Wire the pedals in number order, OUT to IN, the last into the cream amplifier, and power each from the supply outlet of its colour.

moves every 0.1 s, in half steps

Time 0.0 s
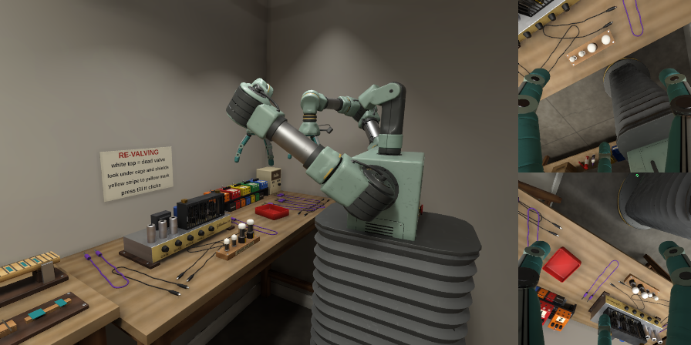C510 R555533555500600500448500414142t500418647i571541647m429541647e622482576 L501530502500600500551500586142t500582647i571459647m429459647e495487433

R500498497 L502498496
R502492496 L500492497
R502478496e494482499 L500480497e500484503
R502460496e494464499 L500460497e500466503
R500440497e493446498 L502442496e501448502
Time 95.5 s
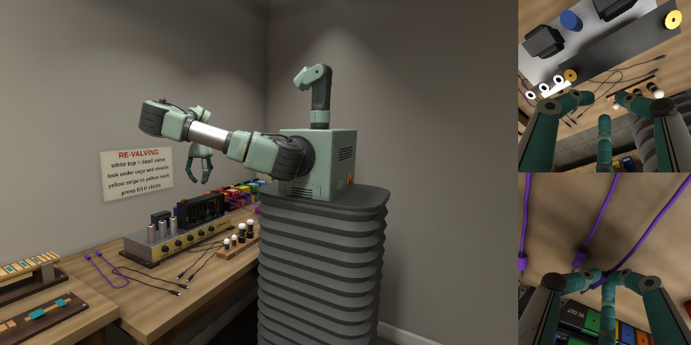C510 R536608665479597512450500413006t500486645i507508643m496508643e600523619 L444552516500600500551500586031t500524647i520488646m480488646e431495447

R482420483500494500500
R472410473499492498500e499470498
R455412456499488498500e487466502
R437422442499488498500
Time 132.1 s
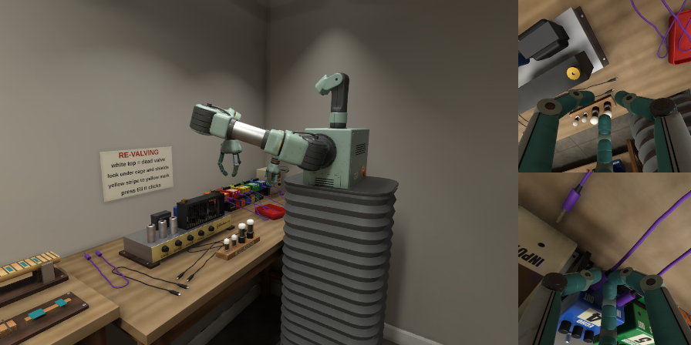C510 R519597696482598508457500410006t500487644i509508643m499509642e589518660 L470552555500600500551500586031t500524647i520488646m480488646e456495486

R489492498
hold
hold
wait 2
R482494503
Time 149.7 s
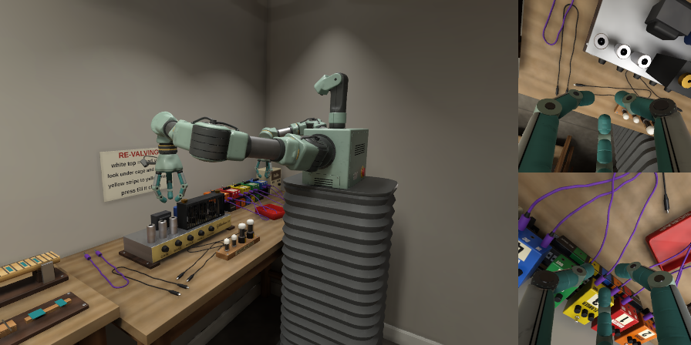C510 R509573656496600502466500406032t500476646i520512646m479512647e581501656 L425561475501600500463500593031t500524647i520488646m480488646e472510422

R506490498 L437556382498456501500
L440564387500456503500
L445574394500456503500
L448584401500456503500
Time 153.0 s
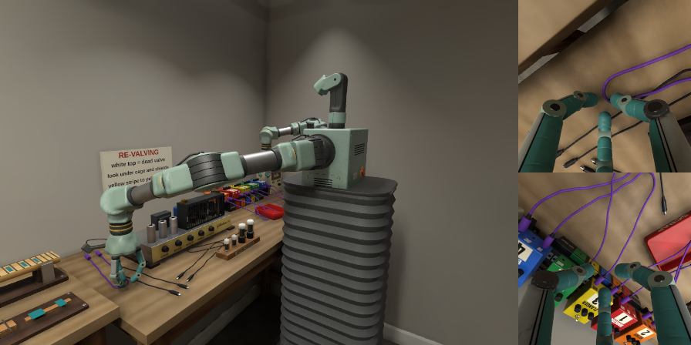C510 R509572656497600501466500406032t500476646i520512646m479512647e581501656 L403613438501600500419500559020t500518647i516491646m484491646e468529427

L503514500t500495500i497502500m503502500
L503506500t500495500i496502500m504502500
L503504500i496502500m504502500
L504506499t500496498i494503497m506503497
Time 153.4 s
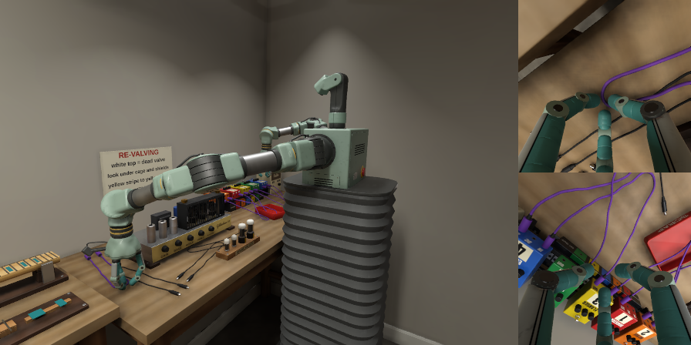C510 R510572656497600501466500406032t500476646i520512646m479512647e582501656 L403615439500600500419500559013t500514647i513493646m487493647e468530427

Lt500491496i488507494m512507494
Lt500487494i485509491m516509491
Lt500493497i491505495m509505495
Lt500491496i489507493m510506494
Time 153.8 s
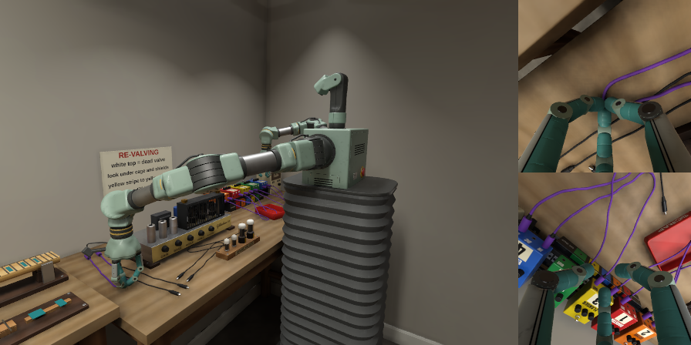C510 R510572656497600501466500406032t500476646i520512646m479512647e581501656 L402615439500600500419500559000t500509644i507496644m494496643e468530427

L506500498
L506492498e495494506
L508486497m510506493e497490502
L514484489t500491495i488507493e504488492
L524484482m511506493
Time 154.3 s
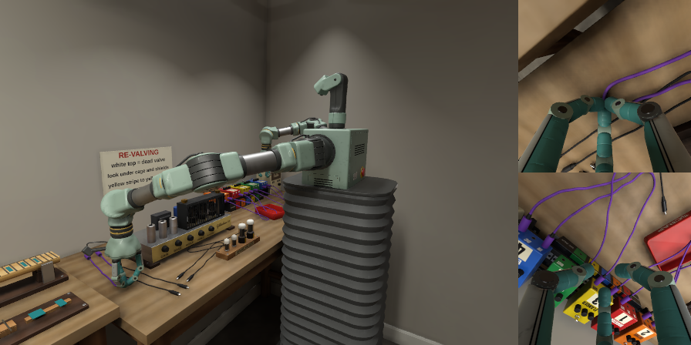C510 R509572656497600501466500406032t500476646i520512646m479512647e581501656 L403614438500600500419500559000t500508645i507496644m494496644e468529427

L543486468
L561488454
L576490441
L582490436t500490495
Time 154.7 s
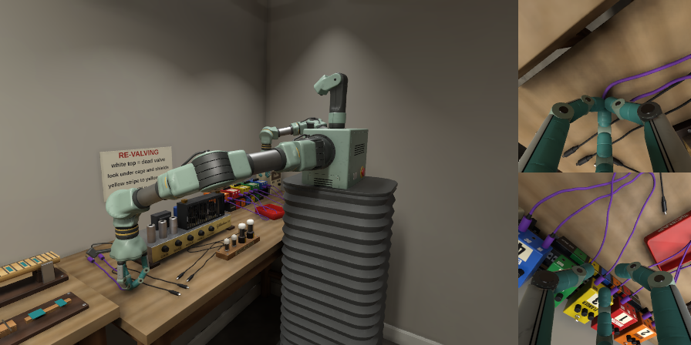C510 R509572656497600501466500406032t500476646i520512646m479512647e582501656 L411613432500600500419500559000t500508645i507496644m494496643e475527417

L577494440
L564500449
L546504465m511507493
L529506478t500491495
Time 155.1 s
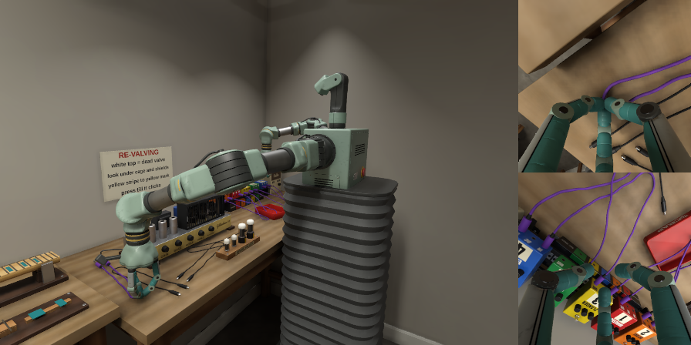C510 R510572656497600501466500406032t500476646i520512646m479512647e581501656 L422613423500600500419500559000t500508645i507496645m494496644e485525408

L516504491t500495497i493505495m506504496
L508502497t500504500i502499500m497499501
Lt500509502i508496502m491495503
Lt500510502i510495503m490494503
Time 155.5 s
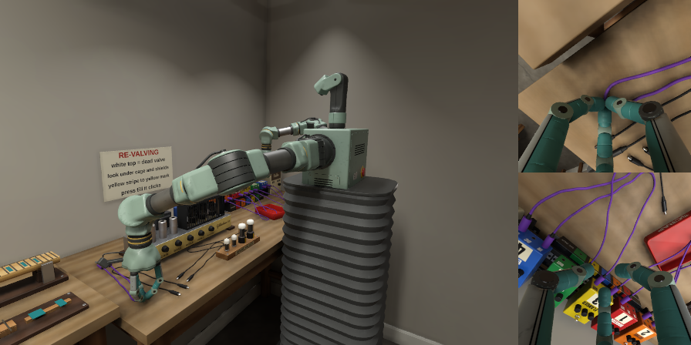C510 R509572656497600501466500406032t500476646i520512646m479512647e581501656 L423614422500600500419500559005t500512645i508495645m492495645e486525407

hold
Lt500503500
hold
hold
hold
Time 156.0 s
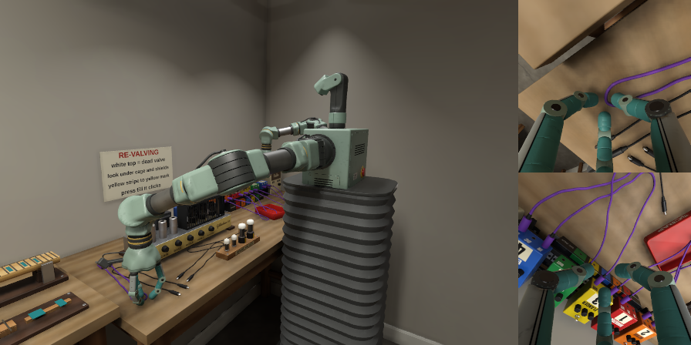C510 R509572656497600501466500406032t500476646i520512646m479512647e581501656 L424614421500600500419500559020t500518646i516491647m484491647e486525407

R495492494501504502500 L503488500
R488486484501506504500 L503480500t500504500i504498500m496498500
R470474467502512506500 L503474500t500506500i505497500m495497500
R457466452504518509500e464478485 L503470500
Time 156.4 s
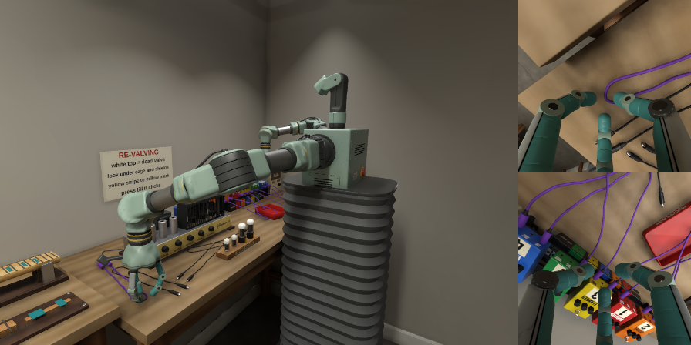C510 R506570653495600502462500408032t500476646i520512646m479512647e580501656 L424612422500600500419500559028t500523646i519489647m481489647e487525407

R439454436507524512500 L502460503
R425446424508528514500 L503446508500498500500
R419442416509532516500 L504428525500494500500
R418442414509532516500 L507416542500486500500
